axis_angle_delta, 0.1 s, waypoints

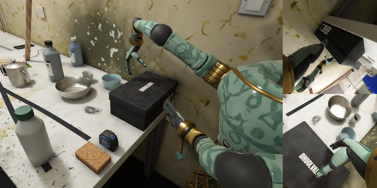R 256 -485 923, -31 53 -79, 58 -55 -60, 81, tips 13 -10 103, 18 89 104, 3 90 105. L 262 -222 863, 73 -68 2, 68 73 8, 24, tips 47 -87 62, 22 -118 84, 3 -129 85. Camera 496 181 1235, -32 -78 -54, -94 34 7

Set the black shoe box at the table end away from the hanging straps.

right position: 0.0 -0.6 -0.6; rotation: 0.32 0.54 -0.77 4.0
left position: -0.8 -1.6 -1.2; rotation: 0.31 -0.68 -0.67 9.9; gripper: 2.5; thumb: 0.0 0.0 0.0; index: 0.0 -0.2 -0.3; middle: 0.0 0.0 0.0
